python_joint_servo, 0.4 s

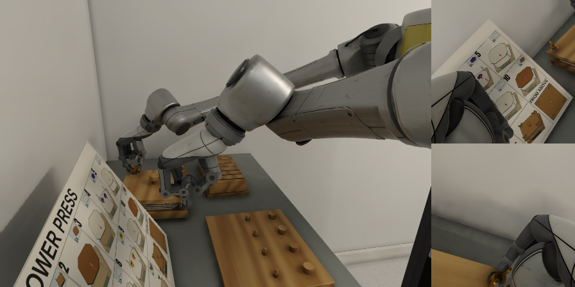R joints 56 37 -58 72 33 -66 65, 821 -247 85, 0 0 -100, 97 -26 0, 6, tips 16 33 134, 17 64 135, 7 47 79, -11 44 71. L joints 76 60 -88 124 40 -64 86, 626 140 193, 0 0 -100, -99 17 0, 0, tips 23 -48 87, 19 -51 134, 6 -47 81, -11 -44 72. Torso joints 740. Base. Camera 599 571 454, -5 -94 -33, -100 5 2
right.servo_j([0.974, 0.637, -1.009, 1.254, 0.579, -1.147, 1.136])
right.gripper.move(0.006)
right.move_thumb(0.016, 0.033, 0.134)
right.move_index(0.017, 0.064, 0.135)
right.move_middle(0.007, 0.047, 0.079)
right.move_ring(-0.011, 0.044, 0.071)
left.servo_j([1.328, 1.051, -1.542, 2.171, 0.704, -1.125, 1.505])
left.gripper.move(0.000)
left.move_thumb(0.023, -0.048, 0.087)
left.move_index(0.019, -0.051, 0.134)
left.move_middle(0.006, -0.047, 0.081)
left.move_ring(-0.011, -0.044, 0.072)
torso.move(0.740)
base.move(0.000, 0.000, 0.000)

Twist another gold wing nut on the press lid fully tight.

right.servo_j([0.980, 0.595, -0.997, 1.224, 0.518, -1.244, 1.276])
right.gripper.move(0.000)
right.move_thumb(0.018, 0.055, 0.127)
right.move_index(0.020, 0.046, 0.128)
right.move_middle(0.007, 0.047, 0.073)
right.move_ring(-0.011, 0.044, 0.065)
left.move_thumb(0.023, -0.047, 0.086)
left.move_index(0.018, -0.052, 0.135)
left.move_ring(-0.011, -0.043, 0.072)
